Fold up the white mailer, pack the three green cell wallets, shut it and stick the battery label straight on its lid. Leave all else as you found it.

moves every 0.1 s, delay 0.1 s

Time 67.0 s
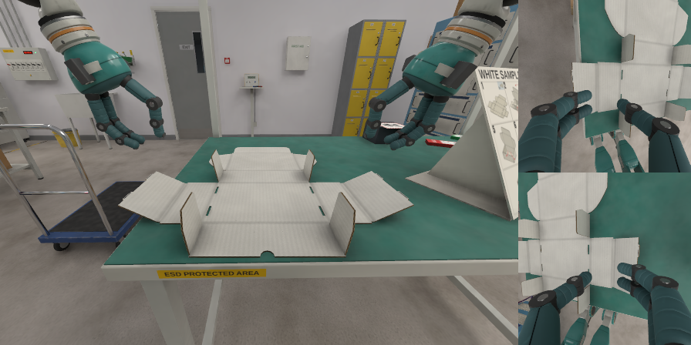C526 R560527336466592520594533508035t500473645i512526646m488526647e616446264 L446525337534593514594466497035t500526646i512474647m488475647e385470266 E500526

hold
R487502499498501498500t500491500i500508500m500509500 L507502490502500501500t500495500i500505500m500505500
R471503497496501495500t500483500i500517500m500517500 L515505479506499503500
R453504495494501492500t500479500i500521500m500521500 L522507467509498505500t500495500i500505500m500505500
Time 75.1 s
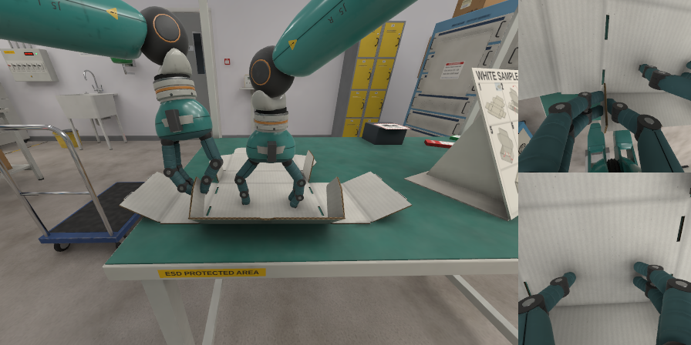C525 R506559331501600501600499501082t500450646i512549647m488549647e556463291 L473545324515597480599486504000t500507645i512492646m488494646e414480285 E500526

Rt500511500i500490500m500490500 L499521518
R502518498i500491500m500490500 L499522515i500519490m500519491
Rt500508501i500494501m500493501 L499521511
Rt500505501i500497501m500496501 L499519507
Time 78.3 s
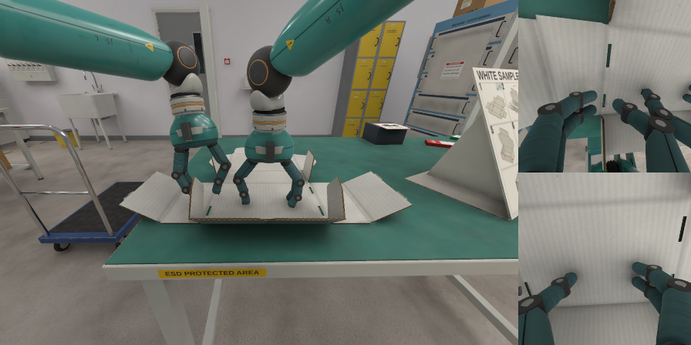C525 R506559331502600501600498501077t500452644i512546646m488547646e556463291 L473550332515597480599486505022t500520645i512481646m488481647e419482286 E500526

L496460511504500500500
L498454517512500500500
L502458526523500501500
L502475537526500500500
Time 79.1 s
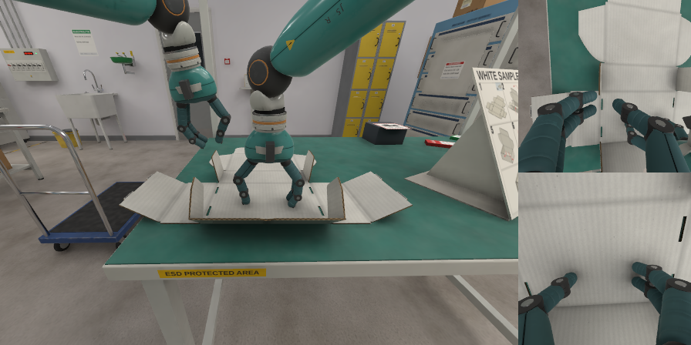C525 R506559331502600501600498501077t500452644i512546646m488547646e556463291 L471534359514596525599486498022t500520645i512481646m488481647e418474287 E500526

L503532520
L503530511
L503524507
L502515506
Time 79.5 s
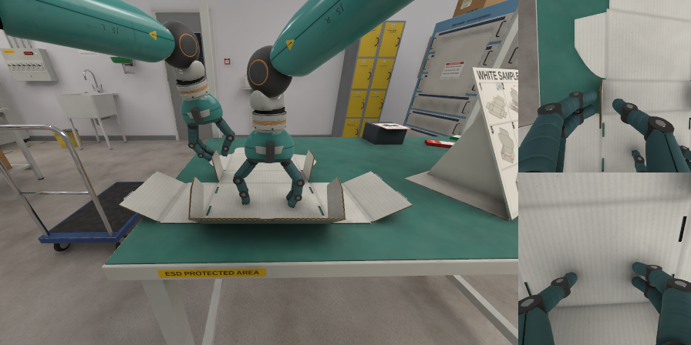C525 R506559331502600501600498501078t500452644i512546646m488547646e556463291 L472545365514595527599486497022t500520645i512481646m488481647e424480288 E500526

hold
hold
hold
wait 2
L500503501
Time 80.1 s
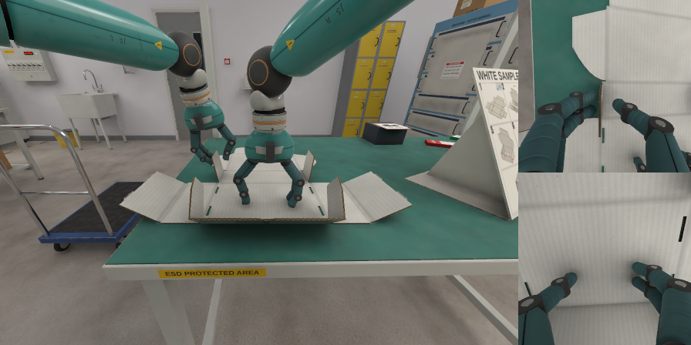C525 R506559331502600501600498501078t500452644i512546646m488547646e556463291 L472546366514595527599486497022t500520645i512481646m488481647e425481288 E500526

L500504501
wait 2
Lm500501500
Lt500495500i500504500m500505500
hold
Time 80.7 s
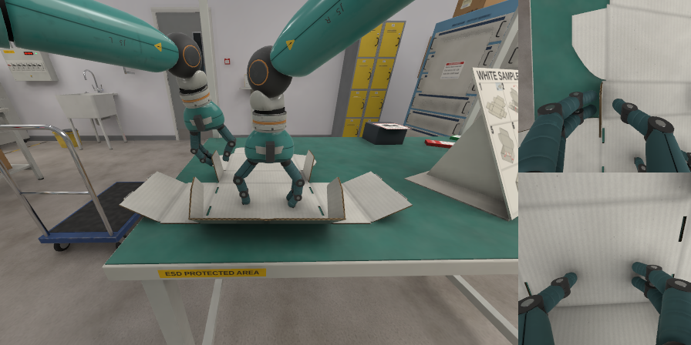C525 R506559331502600501600498501078t500452644i512546646m488547646e556463291 L472547365514595527599486498022t500520645i512481646m488481647e425481288 E500526

Li500504500m500505500
Lt500495500i500504500m500505500
Li500504500m500505500
Lt500495500i500504500m500505500
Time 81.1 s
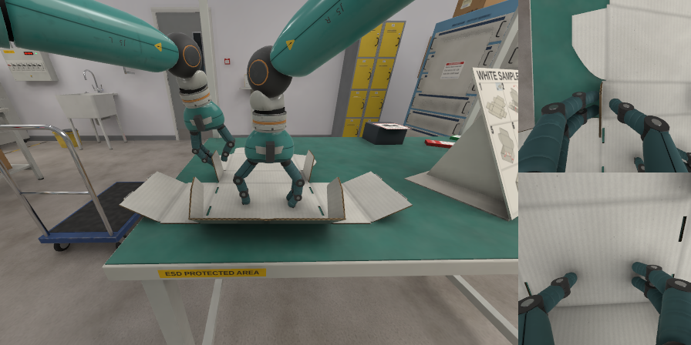C525 R506559331502600501600498501078t500452644i512546646m488547646e556463291 L472547365514595527599486498010t500514645i512486646m488487647e425481288 E500526

Lt500495500i500504500m500506500
Lt500495500i500504500m500506500
Lt500495500i500504500
Lt500501500i500504500m500501499
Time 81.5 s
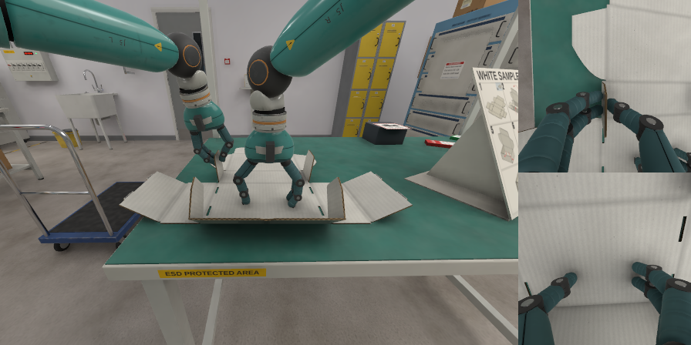C525 R506559331502600501600498501078t500452644i512546646m488547646e556463291 L472547365514595527599486497001t500509646i512491646m488492648e425481288 E500526

Lt500498499i500501500m500503499
Lt500488494i500507496m500511495
Lt500478488i500514493m500518492
Lt500473484i500518490m500522488
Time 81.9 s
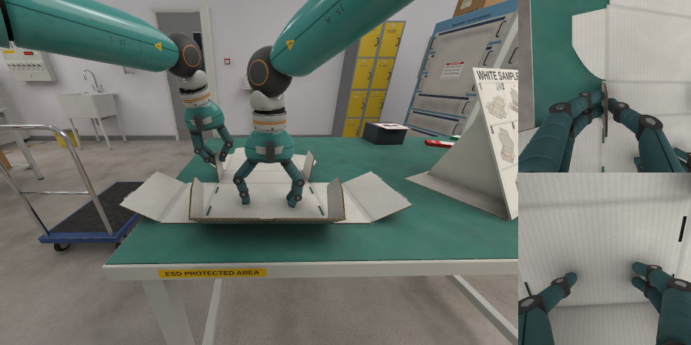C525 R506559331502600501600498501078t500452644i512546646m488547646e556463291 L472547365514595527599486498000t500508645i512492646m488493647e425481288 E500526

Lt500475485i500518491
hold
hold
hold
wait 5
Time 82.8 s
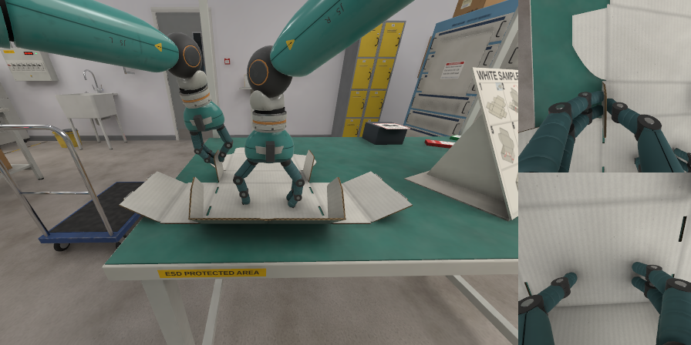C525 R506559331502600501600498501078t500452644i512546646m488547646e556463291 L472547365514595527599487497000t500507645i512493646m488493647e425481288 E500526

L501500500502499500500t500473483i500521489m500524487
L501500497505499500500t500471481i500522488m500526486
L500499494511500500500t500470480i500523488m500527485
L500499491516500500500
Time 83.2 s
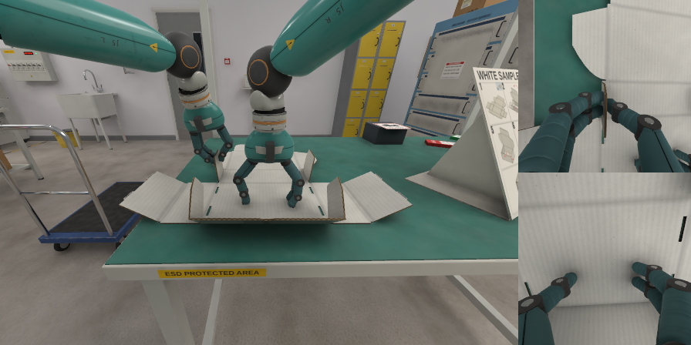C525 R506559331502600501600498501078t500452644i512546646m488547646e556463291 L472546364513592536599488497000t500507645i512493646m488493647e419480286 E500526

L500499486521500500500
L501499482524500499500i500523487
L502500479519501499500
L502501478511501499500
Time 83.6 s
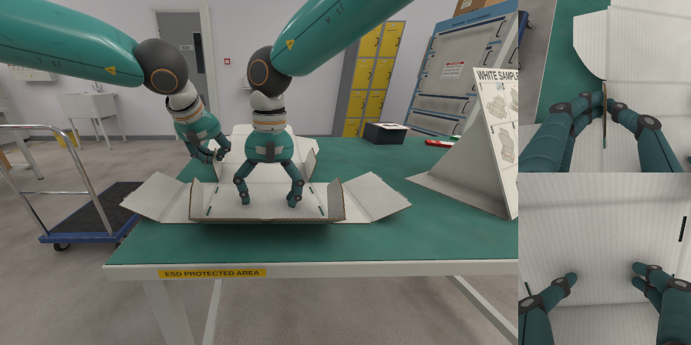C525 R506559331502600501600498501078t500452644i512547646m488547646e556463291 L472544358512577563599490493000t500507645i512493646m488493647e406481281 E500526

L502503478501500499500
L502506477493500500500
L502509477488501500500i500521489m500528484
L501513477486501500500
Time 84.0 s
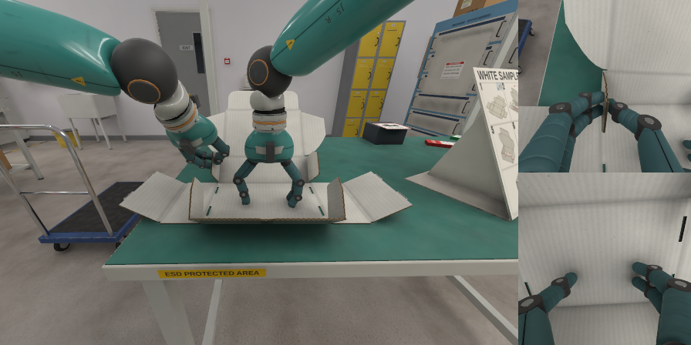C525 R506559331502600501600498501078t500452644i512547646m488547646e556463290 L473544350513578561599489494000t500507645i512494644m488493648e402481279 E500526

L500516480486501500500i500519491m500527483
L500518484488501500500
L500517489491500500500
L501517491493500500500e503501502
